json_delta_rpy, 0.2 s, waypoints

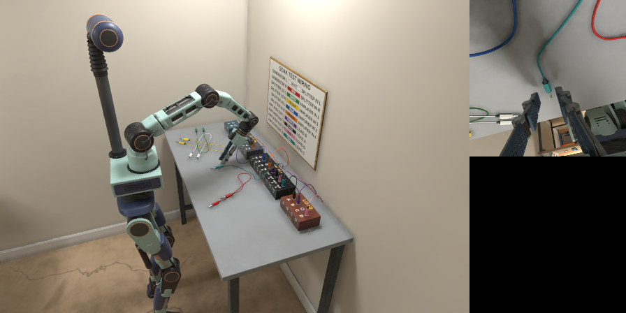R 463 193 58, -57 1 -82, -2 -100 0, 33. Base. Camera 41 -1360 1098, 25 80 -54, 95 -30 0

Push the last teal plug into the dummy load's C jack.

{"arm": {"position": {"x": -11.8, "y": 0.7, "z": -24.6}}, "base": {"forward": 0.0, "left": -0.1, "turn_left": 0.0}}
